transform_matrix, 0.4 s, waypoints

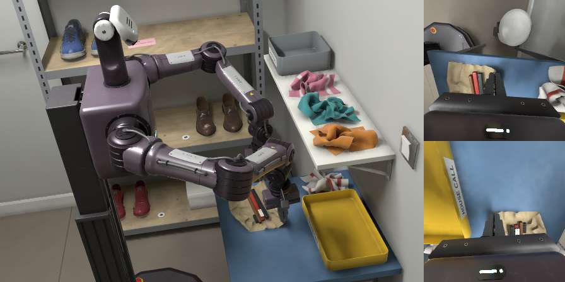R 510 -146 54, 8 5 -100, -100 -4 -8, 2. L 485 76 52, 0 1 -100, 100 0 0, 2. Base. Camera 240 -1318 1207, 4 82 -57, 99 -12 -9
right matrix: 0.042 -0.996 0.082 0.510 -0.998 -0.038 0.046 -0.146 -0.042 -0.084 -0.996 0.054; gripper: 0.002
left matrix: 0.000 1.000 -0.004 0.485 1.000 0.000 0.005 0.076 0.005 -0.004 -1.000 0.052; gripper: 0.002
base: 0.000 0.000 0.000

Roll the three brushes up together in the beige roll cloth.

right matrix: 0.046 -0.994 0.101 0.511 -0.997 -0.039 0.068 -0.147 -0.063 -0.104 -0.993 0.068; gripper: 0.000
left matrix: 0.000 1.000 -0.004 0.486 1.000 0.000 0.005 0.077 0.005 -0.004 -1.000 0.065; gripper: 0.000
